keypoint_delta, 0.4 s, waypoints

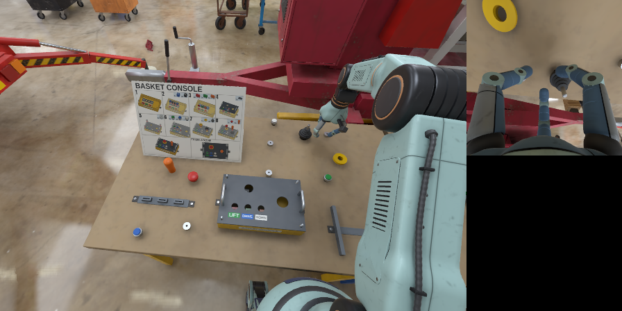R 368 611 548, 0 100 3, -89 -2 46, 44, tips 0 -30 146, 26 15 146, -26 15 147. Base. Camera 701, 0 82 57, 100 0 0

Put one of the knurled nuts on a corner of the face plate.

R561534555505501503495500504t500500500i500500500m500500501 B500500500
